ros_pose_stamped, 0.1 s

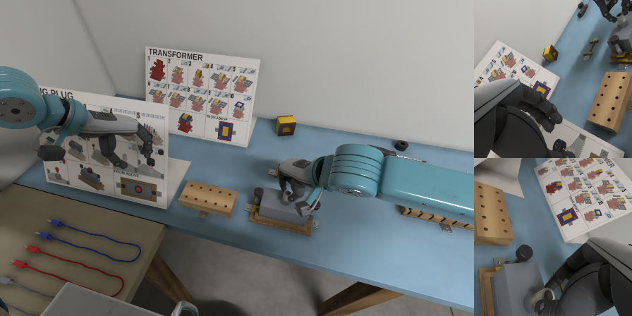R 439 -25 119, 0 -2 -100, 77 64 -1, 5, tips 15 33 124, 16 62 125, 6 44 63. L 380 334 209, 0 0 -100, -86 50 0, 37, tips 15 -21 124, 24 -73 125, 7 -73 125. Base. Head 15 48. Camera 121 20 576, 65 17 -74, 26 -97 0
right_pose: {position: {x: 0.4385, y: -0.0247, z: 0.1194}, orientation: {x: 0.422, y: 0.906, z: -0.008, w: 0.004}}
right_gripper: {position: 0.0049}
right_thumb: {thumb_x: 0.0153, thumb_y: 0.0330, thumb_z: 0.1243}
right_index: {index_x: 0.0155, index_y: 0.0620, index_z: 0.1252}
right_middle: {middle_x: 0.0065, middle_y: 0.0440, middle_z: 0.0630}
left_pose: {position: {x: 0.3802, y: 0.3336, z: 0.2089}, orientation: {x: 0.499, y: -0.867, z: -0.001, w: 0.001}}
left_gripper: {position: 0.0372}
left_thumb: {thumb_x: 0.0153, thumb_y: -0.0206, thumb_z: 0.1241}
left_index: {index_x: 0.0240, index_y: -0.0730, index_z: 0.1250}
left_middle: {middle_x: 0.0067, middle_y: -0.0726, middle_z: 0.1247}
base: {forward: 0.0000, left: 0.0000, turn_left: 0.000}
head: {pan: 0.263, tilt: 0.838}

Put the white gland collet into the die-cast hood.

right_pose: {position: {x: 0.4374, y: -0.0257, z: 0.1162}, orientation: {x: 0.422, y: 0.906, z: 0.003, w: 0.008}}
right_gripper: {position: 0.0000}
right_thumb: {thumb_x: 0.0163, thumb_y: 0.0464, thumb_z: 0.1204}
right_index: {index_x: 0.0175, index_y: 0.0492, index_z: 0.1213}
right_middle: {middle_x: 0.0064, middle_y: 0.0440, middle_z: 0.0630}
left_gripper: {position: 0.0374}
left_thumb: {thumb_x: 0.0154, thumb_y: -0.0205, thumb_z: 0.1241}
base: {forward: 0.0000, left: 0.0001, turn_left: 0.000}
